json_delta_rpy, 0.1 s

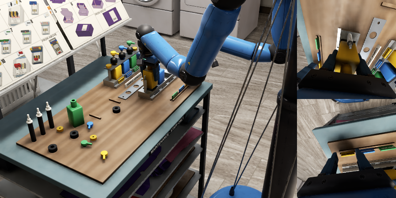R 402 -125 56, 24 3 -97, -12 99 0, 54. L 521 36 102, 2 -15 -99, 99 10 0, 53. Base. Camera -419 1220 941, 53 -66 -54, -79 -61 -3

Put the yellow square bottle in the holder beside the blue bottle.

{"left": {"position": {"x": -0.2, "y": 0.3, "z": -5.9}, "grip": 0.48}}
